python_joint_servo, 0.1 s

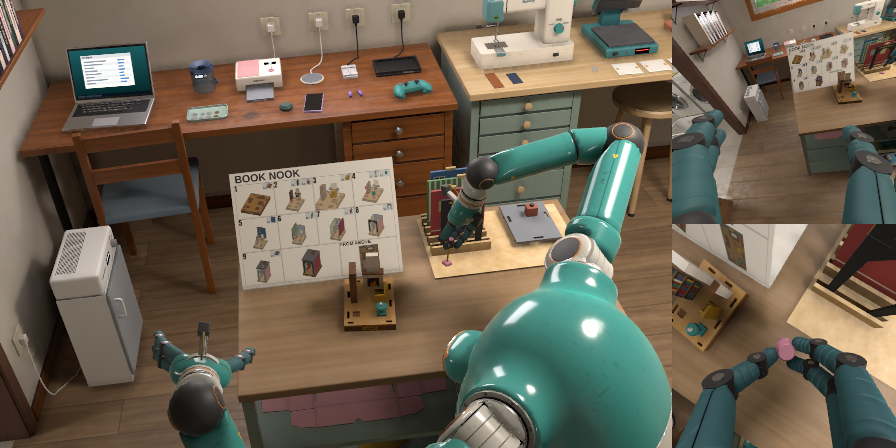R joints 71 112 -59 132 -88 66 -30, 380 -386 1008, 31 -3 -95, -28 -96 -6, 10, tips 0 -14 145, 12 16 146, -12 10 146. L joints 38 78 27 99 -68 82 -124, 463 360 1271, 62 -66 -43, -78 -56 -26, 126, tips 0 75 145, 12 -74 147, -12 -74 147. Torso joints 470. Base. Camera -247 941 2152, 47 -65 -59, -83 -55 -7
right.servo_j([1.246, 1.958, -1.032, 2.297, -1.540, 1.148, -0.520])
right.gripper.move(0.010)
right.move_thumb(0.000, -0.014, 0.145)
right.move_index(0.012, 0.016, 0.146)
right.move_middle(-0.012, 0.010, 0.146)
left.servo_j([0.663, 1.358, 0.471, 1.735, -1.194, 1.425, -2.159])
left.gripper.move(0.126)
left.move_thumb(0.000, 0.075, 0.145)
left.move_index(0.012, -0.074, 0.147)
left.move_middle(-0.012, -0.074, 0.147)
torso.move(0.470)
base.move(0.000, 0.000, 0.000)

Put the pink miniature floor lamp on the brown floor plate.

right.servo_j([1.298, 1.720, -0.970, 2.289, -1.633, 1.350, -0.171])
right.gripper.move(0.000)
right.move_thumb(0.000, -0.005, 0.141)
right.move_index(0.012, 0.007, 0.143)
right.move_middle(-0.012, 0.006, 0.145)
left.servo_j([0.662, 1.357, 0.473, 1.734, -1.194, 1.425, -2.160])
